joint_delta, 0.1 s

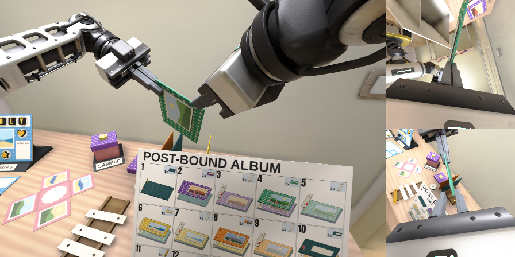R joints 146 43 -103 132 -94 60 42, 391 -54 1187, 73 36 -58, 64 -64 41, 22. L joints 103 21 -83 51 -27 97 76, 486 32 1176, -42 -75 -50, 64 -64 42, 1. Torso joints 376. Base. Camera 130 -9 1275, 87 -8 -49, -9 -100 0

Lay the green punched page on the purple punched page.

R492495496496489496503500 L500499500498499501499499 B500500500
